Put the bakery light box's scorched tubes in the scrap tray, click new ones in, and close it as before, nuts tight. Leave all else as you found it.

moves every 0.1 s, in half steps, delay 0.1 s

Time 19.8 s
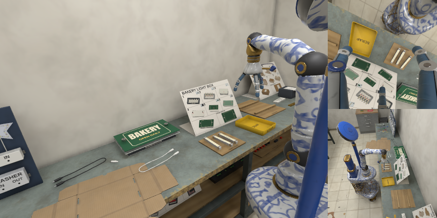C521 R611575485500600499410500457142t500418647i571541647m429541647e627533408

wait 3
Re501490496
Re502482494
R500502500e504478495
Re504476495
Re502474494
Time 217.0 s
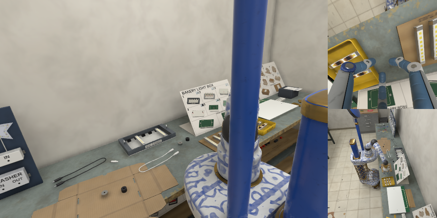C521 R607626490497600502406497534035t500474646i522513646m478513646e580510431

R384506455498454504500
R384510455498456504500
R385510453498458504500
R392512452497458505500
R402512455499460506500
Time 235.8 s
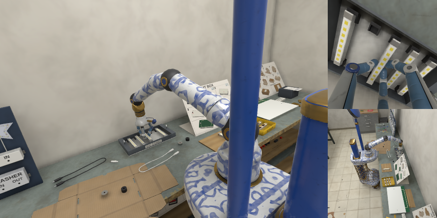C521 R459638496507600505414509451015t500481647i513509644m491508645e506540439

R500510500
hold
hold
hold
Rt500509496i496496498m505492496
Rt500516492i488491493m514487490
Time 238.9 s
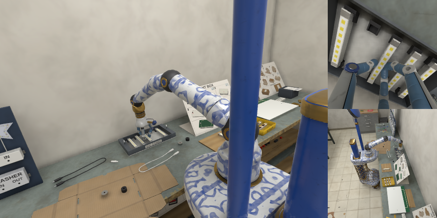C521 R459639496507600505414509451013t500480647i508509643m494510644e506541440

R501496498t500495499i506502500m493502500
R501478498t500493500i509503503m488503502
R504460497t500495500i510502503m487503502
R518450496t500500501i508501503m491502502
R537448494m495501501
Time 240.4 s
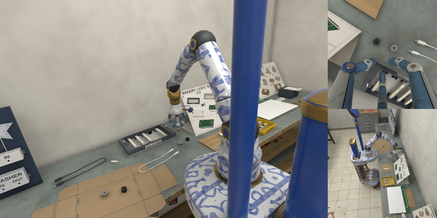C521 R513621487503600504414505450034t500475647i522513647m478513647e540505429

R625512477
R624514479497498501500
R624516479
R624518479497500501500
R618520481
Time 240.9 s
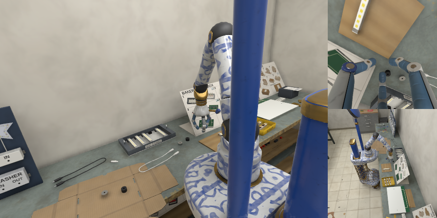C521 R548624481502600502414502449034t500475647i522513647m478513647e556501426

R611520482
R597518483497500501500
R578514484
R545508492
R514502498
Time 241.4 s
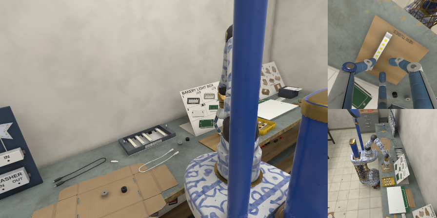C521 R576629476500600500414500449034t500475647i522513647m478513647e570502425

hold
hold
hold
R501516503
R502534505500498500500
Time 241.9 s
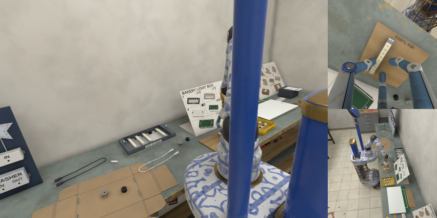C521 R577630476500600500414500449034t500475647i522513647m478513647e571503426

R502538505e499520527
R499534502
R500526500
R500520500
R500512500
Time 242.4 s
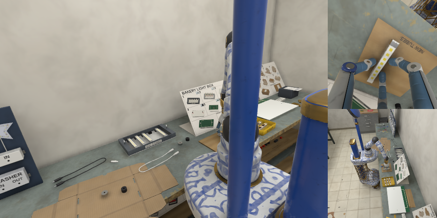C521 R578639477500600500414500448035t500475647i522513647m478513647e572508432

hold
hold
Rt500503500i498499500m502498500
Rt500506500i496497500m504497500
Rm505497500
Rt500506500i496497500m505498500
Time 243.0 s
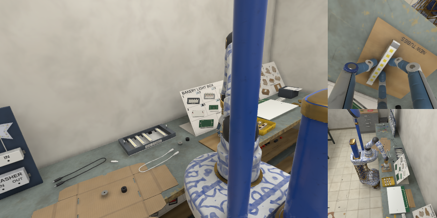C521 R578640477500600500414500448030t500478647i520512647m480511647e572508433

Rt500506500i496498500m505497500
Rt500500499i499500500m505497500
Rm505496499
Rm506495499
Rt500505499i497498499m503497498
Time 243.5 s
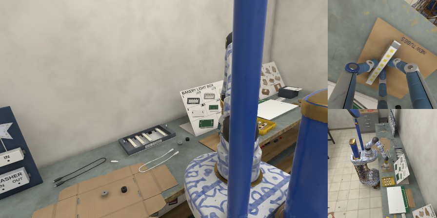C521 R578640477500600500414500448022t500480647i517511647m485509648e572508433

Rt500509498i493495497m505496497
R500496500t500509497
R496478500m505495497
R486458502t500507497i497496498
R463448506m504494497
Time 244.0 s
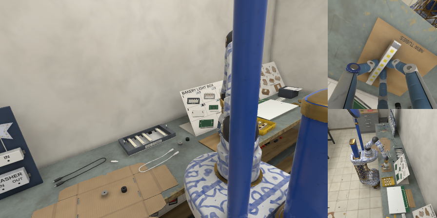C521 R577637477500600500414500448017t500481647i514510646m488509647e571507431

R440448511i497495498
R415454516
R396460522
R385468526
R381474525i498495498m503493497
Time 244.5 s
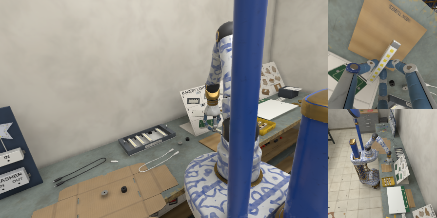C521 R556624481501600500414501448017t500481647i514509646m488509646e561501426

R380480527501502503500
R380484527
R380486527
R379490529m502494498
R379494529
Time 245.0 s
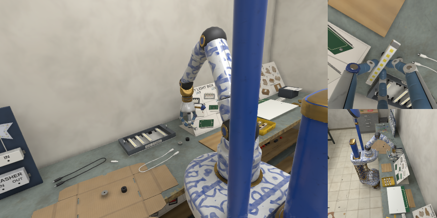C521 R522620489500600500414500449017t500481647i514509646m488508646e547504429

R379498529
R380504530
R380510530
R385518530i499495499
R392526529
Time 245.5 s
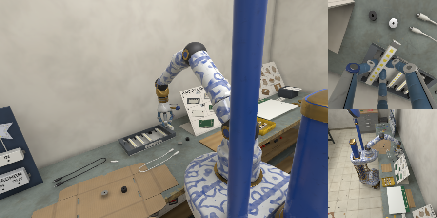C521 R489621497501600500414500449017t500481647i514509646m488508646e531515437

R412536526
R434542522
R463544515
R485542508
R495526504
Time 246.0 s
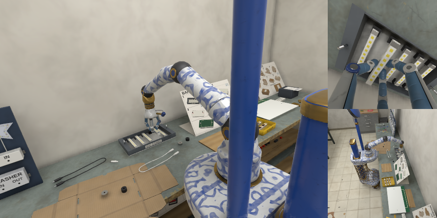C521 R471631502501600500414501449017t500481647i514508646m488508646e517533444

hold
hold
hold
hold
R501506498502500496500
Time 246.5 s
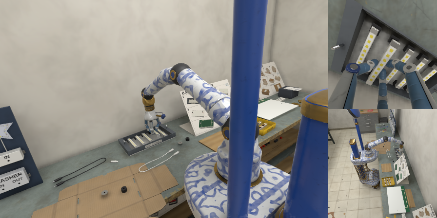C521 R470634502500600500414500449017t500481647i514508646m488508646e516535444

R499514497504500493500
R496516498506498492500
R498514499505498494500
R501512498502500496500
R499512497
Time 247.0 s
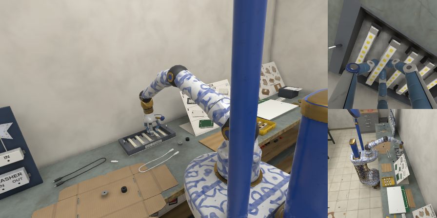C521 R470637502506600504415507448017t500481647i514508646m488508646e513537443

R498512499
R500510500
hold
hold
hold
Rt500515493i492491495m509489494
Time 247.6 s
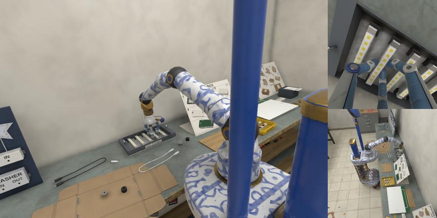C521 R470640502506600504415507448017t500481647i514508646m488508646e513539444

R500500500t500522488i483485488m518484487
R500504500t500527484i478483483m523481482
R500508500t500525486i476486482m525484480
R500510500i482486485m521484482
R500514500i484485486
R500518500
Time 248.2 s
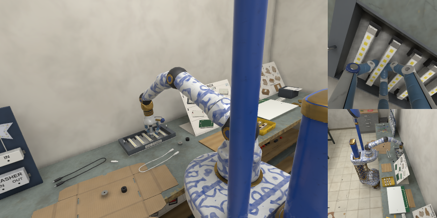C521 R470640502506600504415507449009t500482646i506508642m495508644e513539444

R500522500t500523487i484485486m518483483
hold
R501520498m519484483
hold
hold
R501512498
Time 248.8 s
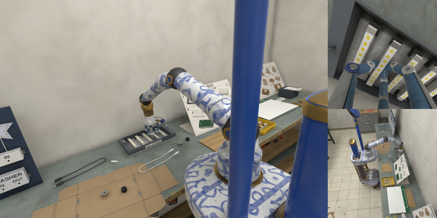C521 R470641502506600505415507449009t500482646i505509642m495508643e512540444

R501504498
R501498498
R501492498
hold
hold
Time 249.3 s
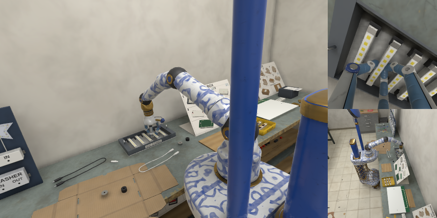C521 R470640502506600504415507448009t500483646i505509642m494508644e513539444

Rt500518491i487489490m516487487
R501492498500498500500t500506497i496496497m506495496
Rt500499500i501500500m499500500
R498494499500500500500t500499500i501501500m499500500
Rt500499500i501501500m499500500
R500494500t500499499i502501499m499501499
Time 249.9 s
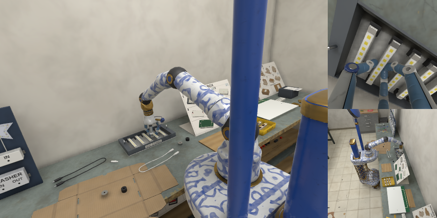C521 R470640502506600504415507448013t500480646i507510643m493510645e513539444

R501478498t500495500i506502501m493503500
R501460498t500488500i514505503m482507501
R496448495498502504500t500491500i515504503m484505502
R489442494496500507500t500496500i512503502
R486440493495500506500i507501501
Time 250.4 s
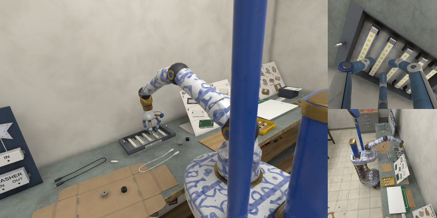C521 R469632502505600504414506449037t500470646i519514645m479515645e514534442

R484446492495500506500m498500501
R489468494i502500501
R498490499498500504500
R500500500
hold
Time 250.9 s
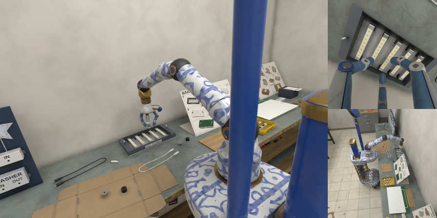C521 R466621500500600500414500448044t500470646i526515646m474515647e516530441

hold
R539492495502546505500i499500500m501499500e517462484
R579482492502592513500t500509497i488493495m512492495e542424468
R608472489500608518500t500502500i498499500m502498500e559414461
R620472491499608520500t500506498i492495497m509495497
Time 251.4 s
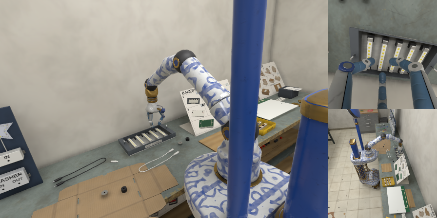C521 R477619499494600503401494490032t500474645i520512644m480511645e521522438

R628474493496606521500t500516494i480489490m520489490
R633474493495604522500t500498502i503502502m496502502
R634476498494604524500
R635478505495604527500t500490504
R634484511493600530500
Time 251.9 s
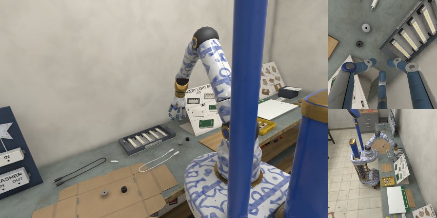C521 R513612498480597514443477579032t500474647i520511646m480511646e539503426

R636490517491598534500
R635498523491598538500m499501500
R632504528492596541500
R631510535492592545500
R629514538492590550500
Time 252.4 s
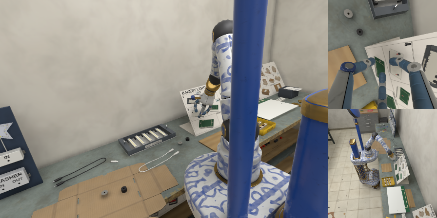C521 R545610504469590530530479593038t500473647i523513647m476513647e557500424

R630518541490588553500
R627522542491584556500
R626524544493580562500
R626526544492576568500
R624528544491572572500
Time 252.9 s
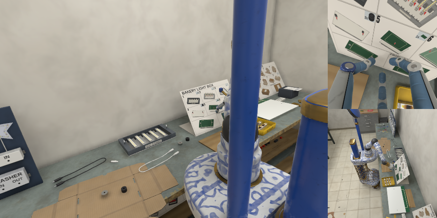C521 R580615516459575552590522539038t500473647i523513647m476514647e578510432

R622530543492568575500
R620530543492562579500
R614528542495556583500
R599526536495550588500
R580522528497544584500
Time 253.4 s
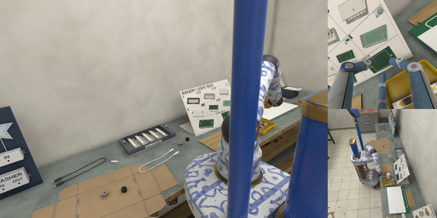C521 R617623529453545576548585480038t500473647i523513647m476514647e603535438

R544514516500526552500
R511506506501510519500
hold
R497500501
hold
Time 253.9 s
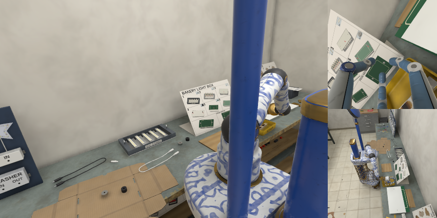C521 R625625532454531583514595473038t500473647i523513647m476514647e613549437

hold
R497500501
R497500501
R497500501
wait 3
B499498500
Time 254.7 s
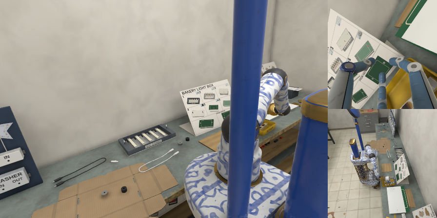C521 R625625532454530583515595473038t500473647i523513647m476514647e612549437

B497495500
B495491500
B493487500
B491483500
B489479500
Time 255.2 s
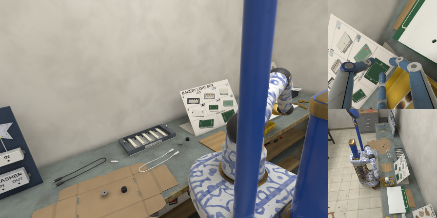C521 R630625533454531583515595473038t500473647i523513647m476514647e617549437

B487476499
B485473499
B484470500
B483467500
B481465499
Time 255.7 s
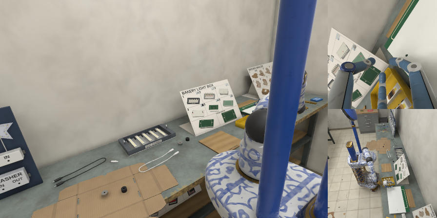C521 R647625533454531583515595473038t500473647i523513647m476514647e633549438

B480464499
B480463500
B480462500
B480462500
B479462499
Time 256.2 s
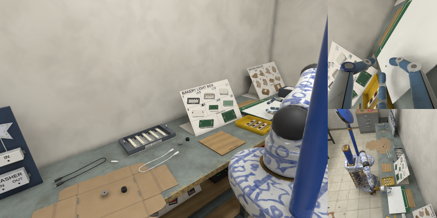C521 R670625534454531583515595473038t500473647i523513647m476514647e655549439

B479462499
B480463500
B481464500
B482466499
B483468499
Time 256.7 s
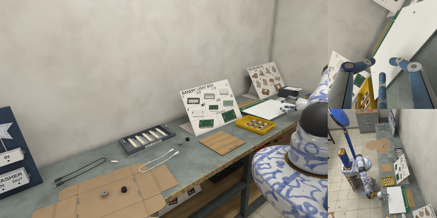C521 R694625535454531583515595473038t500473647i523513647m476514647e679549439

B484471500
B486473500
B487476500
B489480500
B491484500
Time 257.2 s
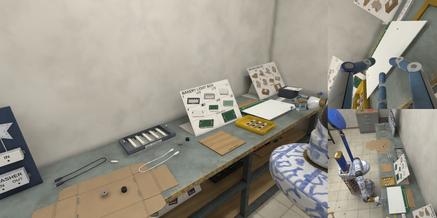C521 R711625535454531583515595473038t500473647i523513647m476514647e697549440

B493487500
B495491500
B498495500
hold
hold
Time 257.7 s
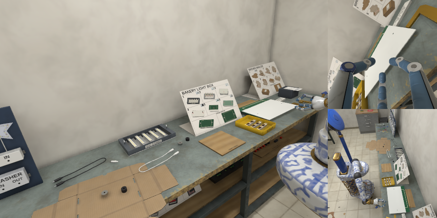C521 R717625535454530583515595473038t500473647i523513647m476514647e704549440

hold
R496512500
R493524501500498500500
R496520500
hold
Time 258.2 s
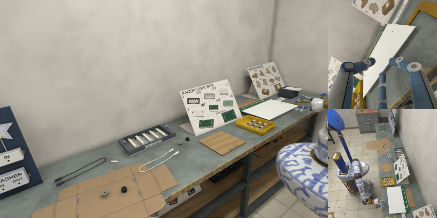C521 R715628535453531583515595473038t500473647i523513647m476514647e704551441

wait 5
R502498501
hold
hold
hold
Rt500521499i521512500m480511500
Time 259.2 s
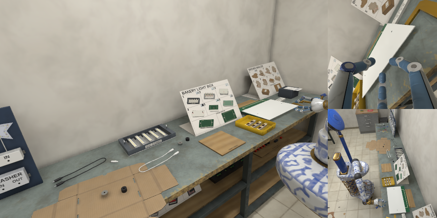C521 R716628535453531583515595473038t500473647i523513647m476514647e704552441

Ri522512500m478512500
Ri520511499m481511499
hold
hold
hold
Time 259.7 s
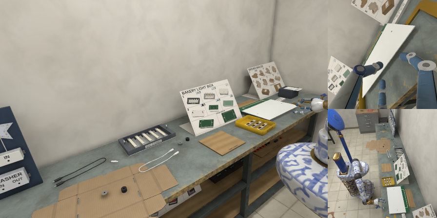C521 R716628535453530583515595473058t500493646i545526647m455526647e704552441

hold
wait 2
R479512498503500504500
R458526499508500506500
R451530499512498508500
R452528498511498510500
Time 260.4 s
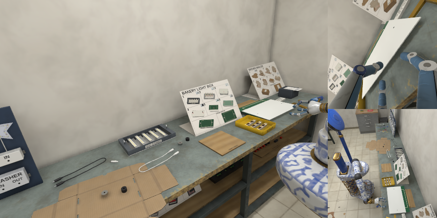C521 R710632535452526584512597477060t500494646i547527646m453527646e704553441

R453526500509500509500
R457524505508500506500
R467514517506500505500
R476504528
R481500533
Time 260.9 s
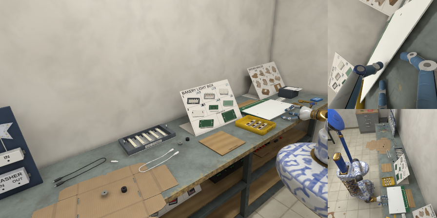C521 R699637538451516586505599484060t500494646i547527646m453527646e704560443

R480502535
R480500535i500501501
R481500533i499503501
R484496528i499504501
R490490520
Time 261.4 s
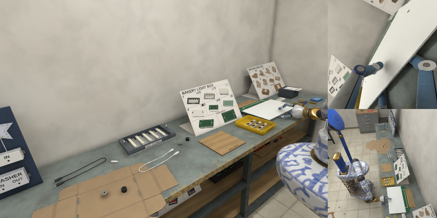C521 R694637546451516585506599484060t500494646i547527647m453527646e700563447

R494480511i499503500
R498474504i500499499
R500472500i500498499
R500474500i501497500m499499501
R500484500
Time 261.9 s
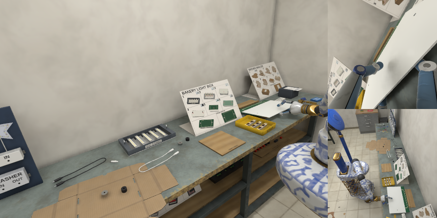C521 R692632549451517586506599484061t500494646i546529647m453528646e699560447

Ri501497500m500494501
Ri502495499m500491500
Ri502494499m500489499
Ri502494499m501489498
R500498500500500500500t500505497i501497500
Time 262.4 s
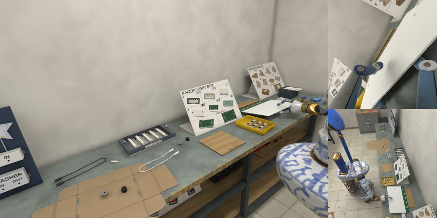C521 R693630549451517585506599484060t500494646i548525646m452525647e699558447

Rt500523480i499501500m502494498
Rt500532465i498504501m502498500
Rt500526467m502501501
Rt500523457i498500501m502498502
Rt500517457i498493501m502490502
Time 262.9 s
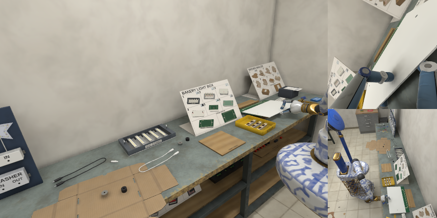C521 R693630549451517585506599484075t500520621i548533646m453534646e699558447

Rt500512451i497485501m502481502
Rt500513455i496476500m503471501
Rt500515458i494469499m507469500
Ri490467498m511467499
hold
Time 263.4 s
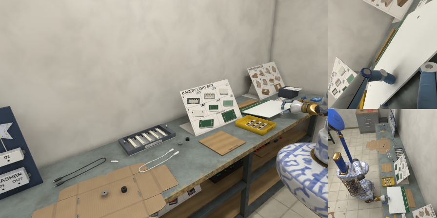C521 R692630549450515586506599486077t500520617i548536646m452536646e699559447

hold
hold
R501492498503500504500
R502486496510500507500
R502480496513500509500
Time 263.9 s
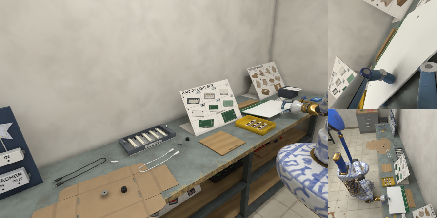C521 R693630549450514586505599487076t500520618i548535646m453535646e699559447

R502478496515502510500
R503478495515502510500
R502480496515500510500
R501488498
R501494498
